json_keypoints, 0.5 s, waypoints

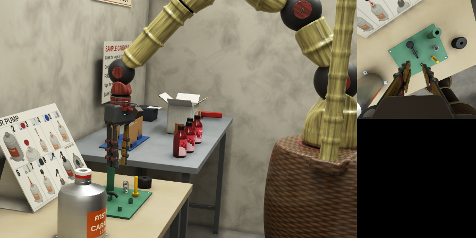R 601 284 889, -1 0 -100, -6 -100 0, 35. Camera -393 1386 1297, 56 -81 -18, -81 -58 6
{"arm": {"points": [601.5, 283.0, 1009.1, 602.2, 310.9, 889.3, 598.8, 256.2, 889.0]}}

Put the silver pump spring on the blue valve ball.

{"arm": {"points": [641.9, 195.4, 944.7, 642.9, 222.6, 824.7, 641.1, 167.8, 824.8]}}
